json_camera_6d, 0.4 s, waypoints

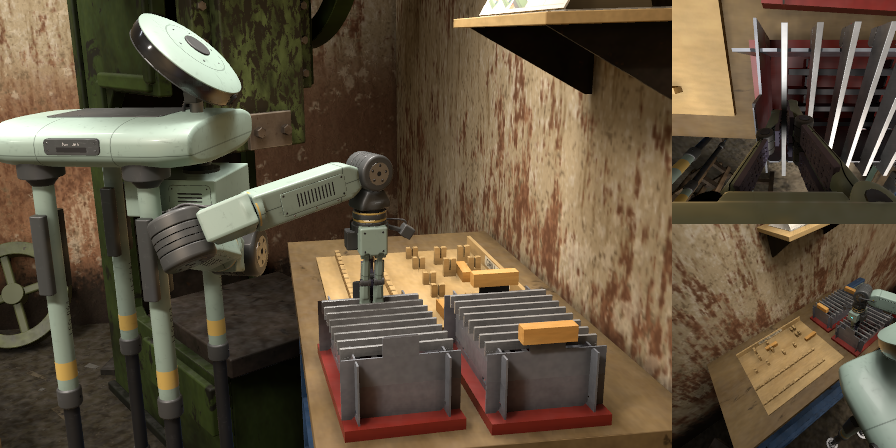R 67 140 1385, 3 97 26, 15 25 -96, 5. Base. Camera 630, -3 -97 -26
{"arm": {"position": [0.067, 0.140, 1.385], "rotation": [0.989, -0.063, 0.137, 0.149, 0.250, -0.957], "gripper": 0.005}, "base": [0.000, 0.000, 0.000]}

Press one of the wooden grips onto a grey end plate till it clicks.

{"arm": {"position": [0.067, 0.140, 1.385], "rotation": [0.989, -0.063, 0.137, 0.149, 0.250, -0.957], "gripper": 0.020}, "base": [0.000, 0.000, 0.000]}
